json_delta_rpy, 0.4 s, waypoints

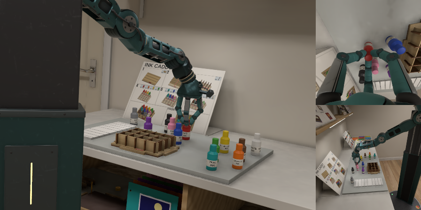R 291 -560 86, 0 0 -100, -1 100 0, 13, tips 0 -14 152, 13 7 152, -13 8 151. Base. Camera -1110 10 405, 94 -30 -17, -29 -95 7

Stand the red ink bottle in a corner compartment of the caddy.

{"arm": {"position": {"x": 0.1, "y": -0.3, "z": 19.1}, "thumb": {"thumb_x": 0.0, "thumb_y": 23.0, "thumb_z": -14.0}, "index": {"index_x": -29.0, "index_y": -17.0, "index_z": -23.0}, "middle": {"middle_x": 29.0, "middle_y": -17.0, "middle_z": -22.0}}, "base": {"forward": 0.4, "left": 0.0, "turn_left": 0.0}}
